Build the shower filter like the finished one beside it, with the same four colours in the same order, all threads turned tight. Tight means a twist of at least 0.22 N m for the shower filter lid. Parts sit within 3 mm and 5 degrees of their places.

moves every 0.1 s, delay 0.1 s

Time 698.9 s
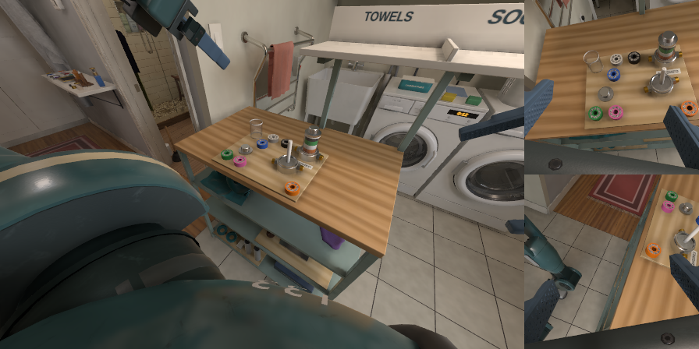C542 R564534287427562530509466594110e620549216 L473512352536563568564536432110e391512291

hold
B504500506
B515499521
B528499538
B535499547
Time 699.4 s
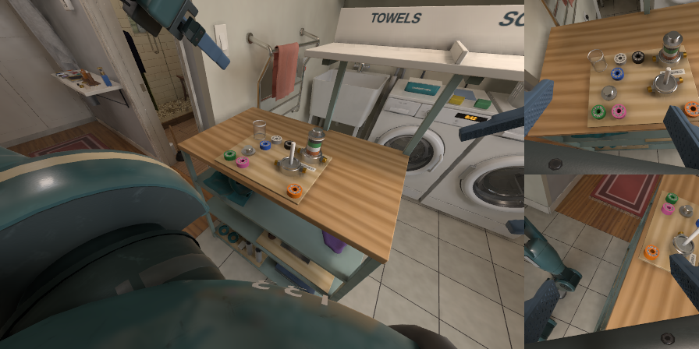C542 R563536295426562528507466594110e622551226 L471514357534563569566536434110e391514294

B533499545
B523498532
hold
hold
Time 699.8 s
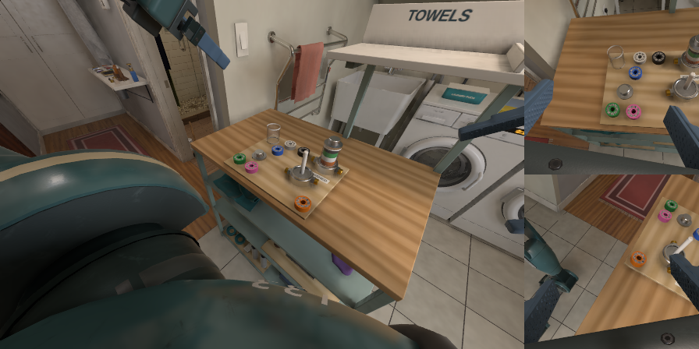C542 R557533287427562529509466594110e614548215 L467511352536564568564536432110e384511290

hold
hold
hold
hold
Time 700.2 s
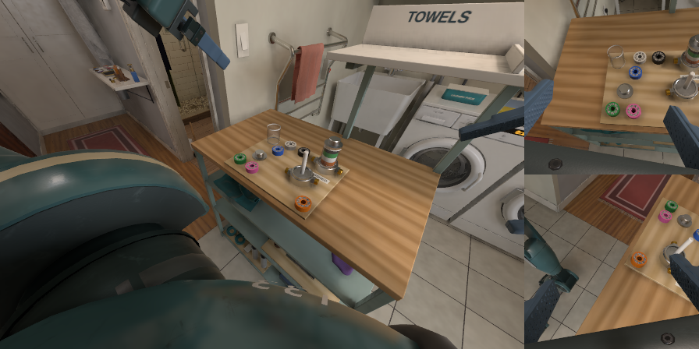C542 R557533286427562530510466593110e613548215 L467511352537563568564536432110e385511291

hold
L506508498499502500460
L513519496498504500460
L520530493497507500460
L526539491496510499462
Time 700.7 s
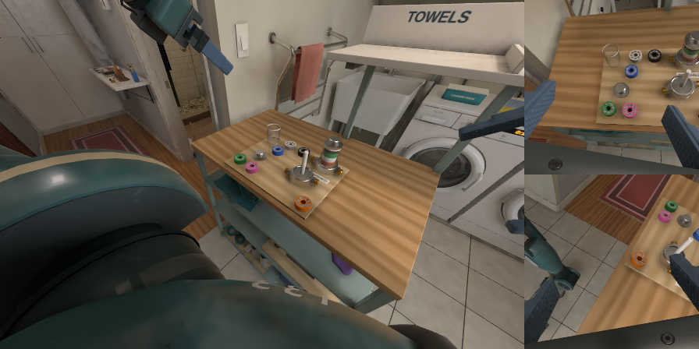C542 R557533286427562530510466593110e613548215 L471516351539565565561535429097e385513293

L530544489494513499500
L532547488493515499500
L532547487493516499500
L532546487492518499500
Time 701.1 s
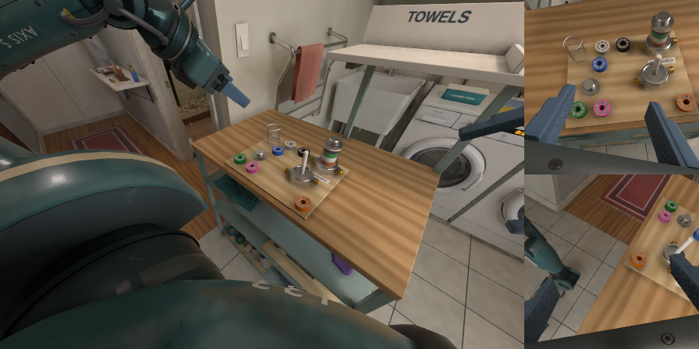C542 R557533286427562530510466593110e613548215 L484535346552569550546527415063e386519301

L531546487492519499500
L531547487492518499500
L531546486492518499500
L530546486492518499500
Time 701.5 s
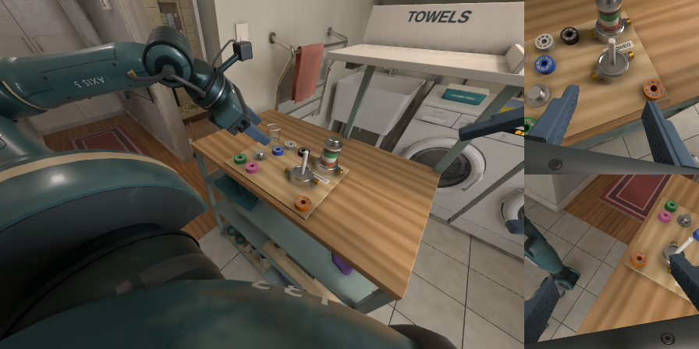C542 R557533286427562530510466593110e613548215 L497555340563573526522515404063e390525312

L530546487492516499500
L529545487493515499500
L528543489494513499500
L524539491496510500500
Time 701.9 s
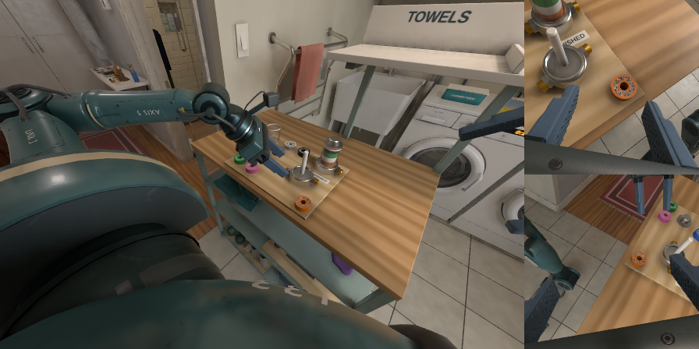C542 R557533286427562530510466593110e613548215 L510575334568573501498504400063e399537325

L518530493497507500500
L510519496
L504508498499501500500
L501502499
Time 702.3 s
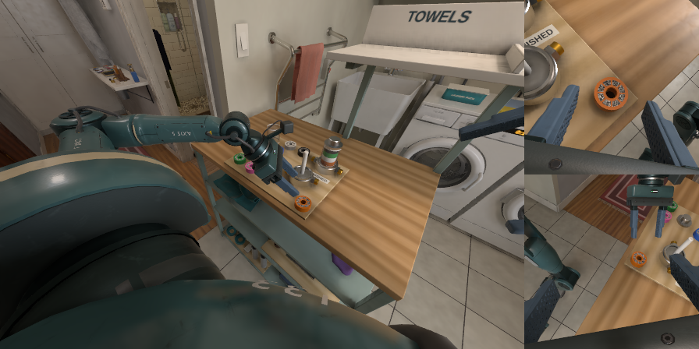C542 R557533286427562530510466593110e613548215 L517586331568573493489500401063e405545329

hold
hold
L504507499
L508515498
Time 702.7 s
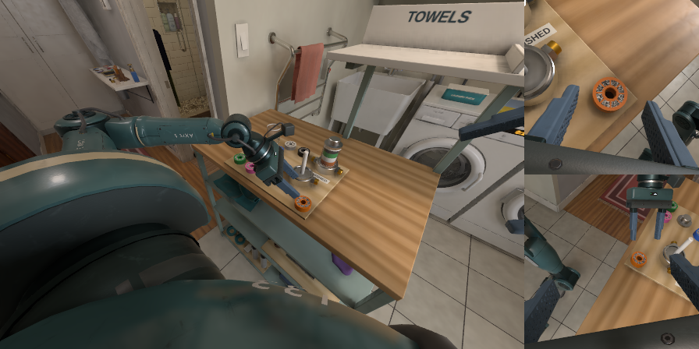C542 R557533286427562530510466593110e613548215 L517587331568573492489500401063e405546330

L512522497
L513526497
L513526497
L511522498
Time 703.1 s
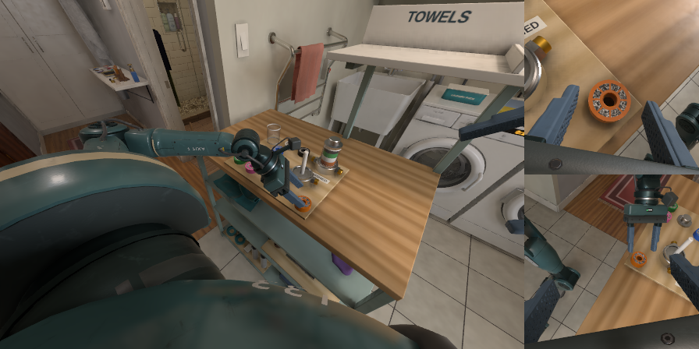C542 R557533286427562530510466593110e613548215 L523597330568573492489500401063e410554332

L508516499
L506511499
hold
hold
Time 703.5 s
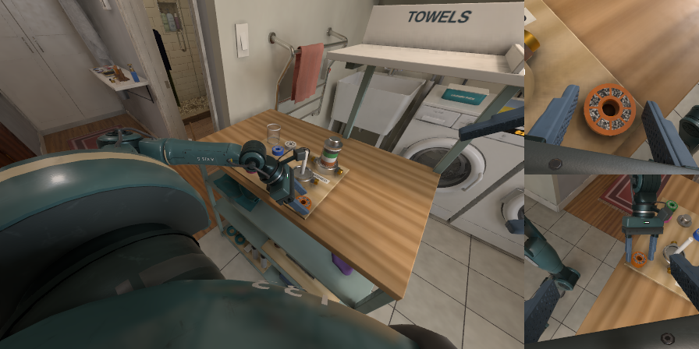C542 R557533286427562530510466593110e613548215 L525602329568573492489500401063e413558333

L500500500
hold
L500500500500500500494
hold
L500500500500500500494
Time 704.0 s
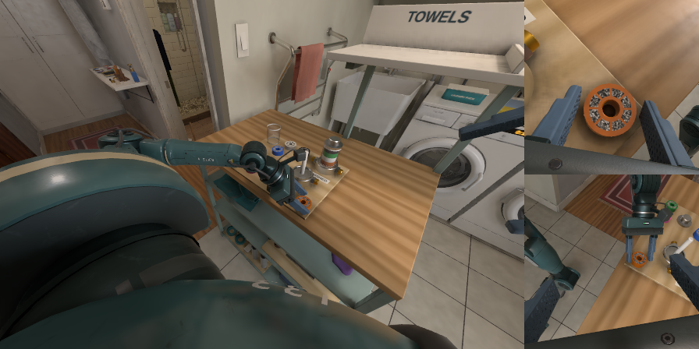C542 R557533286427562530510466593110e613548215 L525602329568573492489500401057e413558333

hold
L500500500500500500494
hold
L500500500500500500494
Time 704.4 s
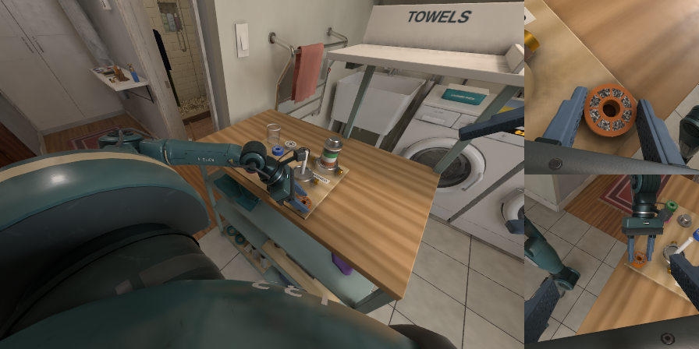C542 R557533286427562530510466593110e613548215 L525602329568573492489500401048e413558333

hold
hold
hold
L500490501
L500477502500497500500
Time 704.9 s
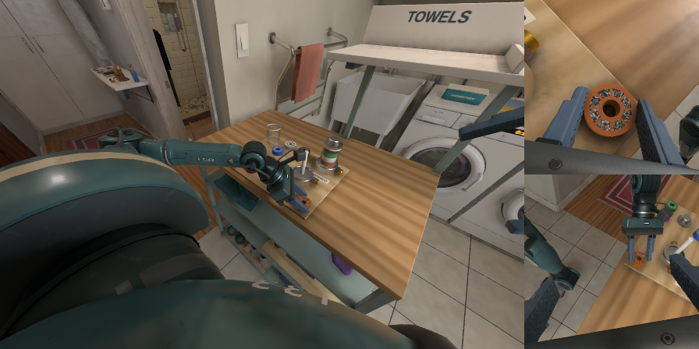C542 R557533286427562530510466593110e613548215 L525601330568573492489500401048e413557333

L500463505500490500500
L501455508500483500500
L501456511500480500500
L501463512500480500500
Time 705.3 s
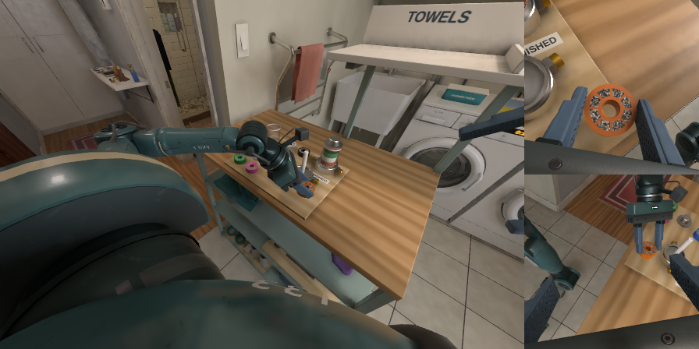C542 R557533286427562530510466593110e613548215 L526584333568573507510500401048e414554334

L501470514500481500500
L502476516500483499500
L502482518500485499500
L502486520500486500500
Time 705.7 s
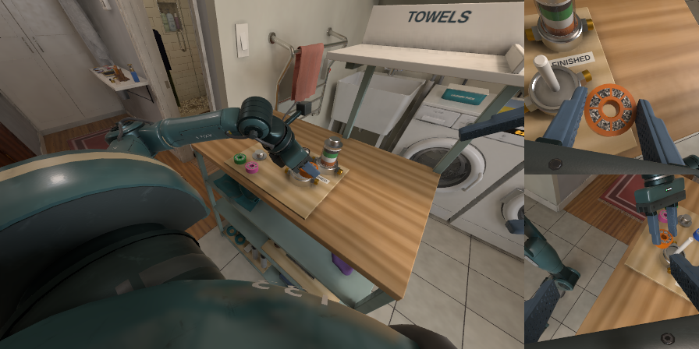C542 R557533286427562530510466593110e613548215 L526572341564573526538500407048e420554337

L502490522500486500500
L503495525500486500500e512499506
L503498531500486500500e513501505
L503499535500486500500e514504504
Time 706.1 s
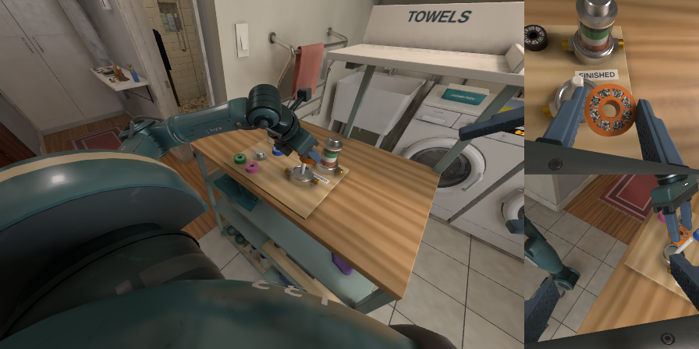C542 R557533286427562530510466593110e613548215 L527570351558573537554500416048e425555340

L503502529500489500500e511504503
L502503519500493500500
L501502509
hold
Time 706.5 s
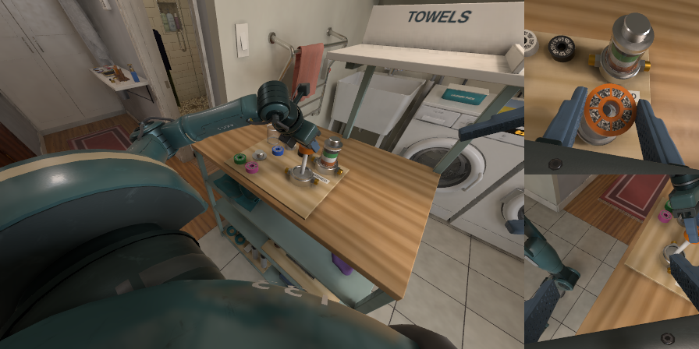C542 R557533286427562530510466593110e613548215 L528571360553573543563500422048e429556341

hold
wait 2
L500504500
L500508501
L500514501
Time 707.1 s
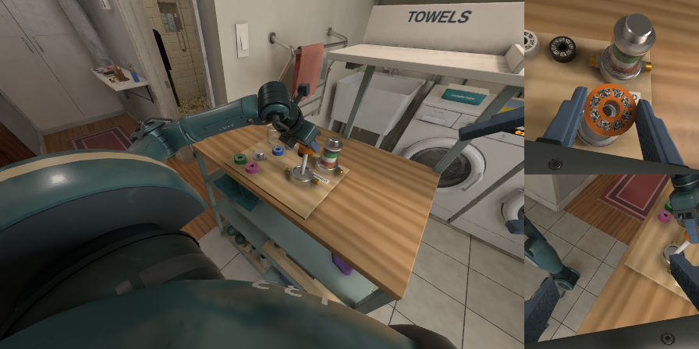C542 R557533286427562530510466593110e613548215 L528572360553573543563500422048e428557341

L500519501
L500528500
L500534500501499500500
L500535500
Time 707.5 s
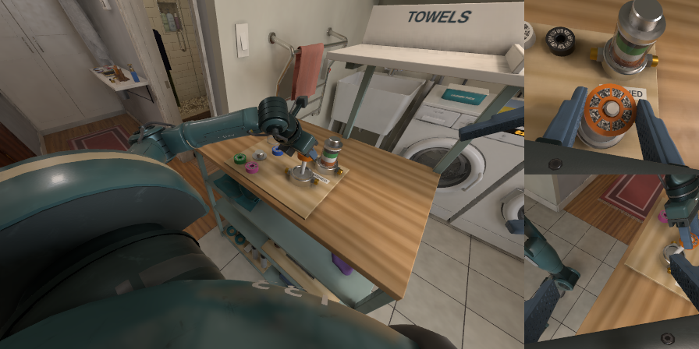C542 R557533286427562530510466593110e613548215 L528582360553573543563500422048e426560339

L500533500500500500500
L500524500
L500515500500500500515
L500506500
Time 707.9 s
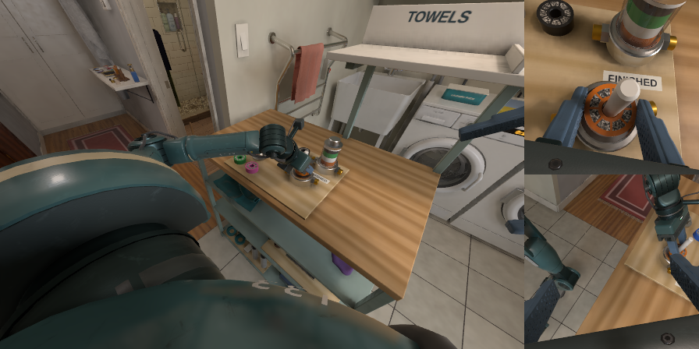C542 R557533286427562530510466593110e613548215 L528594360553573543563500423048e425563337

hold
hold
hold
hold
L498491499
